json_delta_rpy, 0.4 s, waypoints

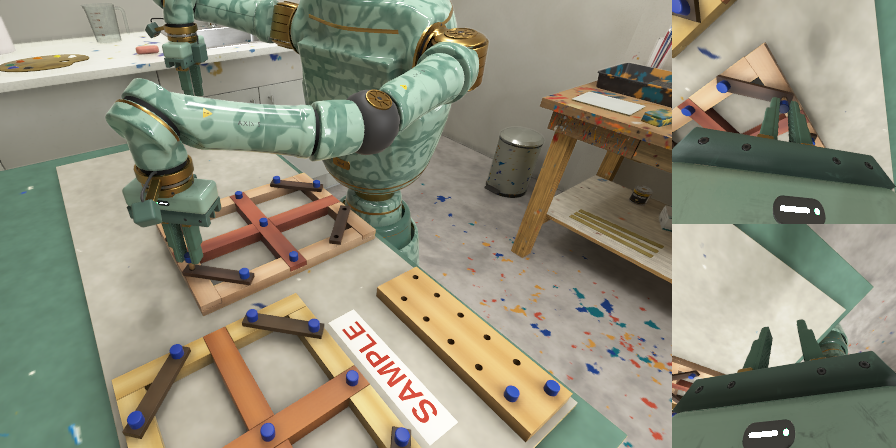R 387 -278 140, 0 -1 -100, -84 -55 0, 36. L 667 154 68, 0 -1 -100, 56 -83 1, 14. Base. Camera 839 612 454, -59 -54 -60, -68 73 1

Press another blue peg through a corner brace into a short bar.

{"right": {"position": {"x": 0.0, "y": 0.1, "z": 0.1}, "rotation": {"roll": 0.1, "pitch": 0.0, "yaw": -0.1}}, "left": {"position": {"x": -0.7, "y": -0.1, "z": -9.4}, "grip": 0.00}, "base": {"forward": 0.0, "left": 0.1, "turn_left": 0.0}}
